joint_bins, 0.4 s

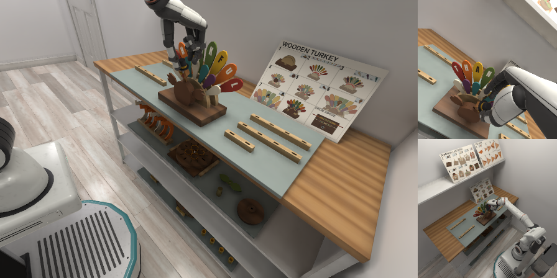R joints 8 -11 106 7 49 -40, 606 -3 1078, 15 4 -99, 97 16 16, 47, tips 14 34 178, 29 105 179, 3 101 180, -14 57 94, -30 56 85. Torso joints 364. Base. Camera 245 -550 1297, 54 54 -65, 78 -62 12

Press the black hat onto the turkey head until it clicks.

128 128 128 128 128 128 65 129 133 128 128 128 128 129 129 127 128 128 128 128 128 128 128 128 128 128
